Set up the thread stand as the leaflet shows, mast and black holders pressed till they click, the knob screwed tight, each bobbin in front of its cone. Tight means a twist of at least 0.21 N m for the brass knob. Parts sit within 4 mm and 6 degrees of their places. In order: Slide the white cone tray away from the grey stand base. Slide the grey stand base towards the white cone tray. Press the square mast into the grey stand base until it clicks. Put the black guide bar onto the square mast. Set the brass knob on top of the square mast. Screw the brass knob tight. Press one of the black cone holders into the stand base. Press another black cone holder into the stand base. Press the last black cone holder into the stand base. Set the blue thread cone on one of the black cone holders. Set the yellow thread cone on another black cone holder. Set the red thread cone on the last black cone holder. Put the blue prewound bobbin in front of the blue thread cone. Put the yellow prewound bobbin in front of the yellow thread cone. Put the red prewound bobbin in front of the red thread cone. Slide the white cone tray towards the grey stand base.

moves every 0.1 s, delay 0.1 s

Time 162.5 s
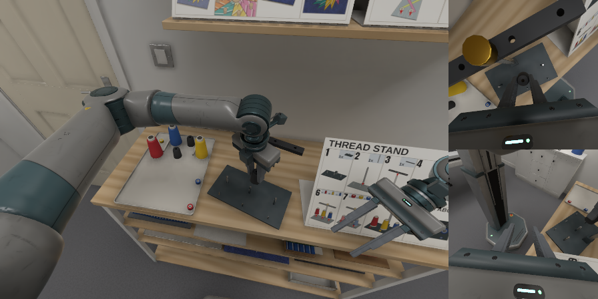C545 R572622293428564473465500593049e666554243 L528625344514598514570500428031e435564349 E506545

L548504473500480500500
L536503479500484500500
L525502485500489499500
L513500491
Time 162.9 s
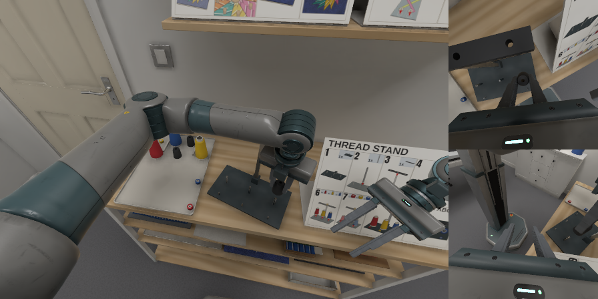C545 R571622293428564473465500594049e665554244 L545627335511598517584500446031e456567347 E506545

hold
L501499498
hold
hold
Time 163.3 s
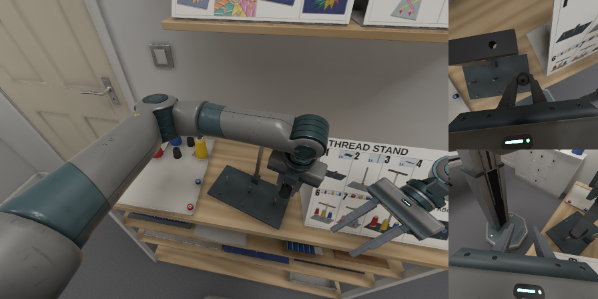C545 R571622293428564473465500593049e665554244 L548627333511598517587499450031e460568346 E506545

hold
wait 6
L495506501501499501500
L492512503
L488518505501500500500
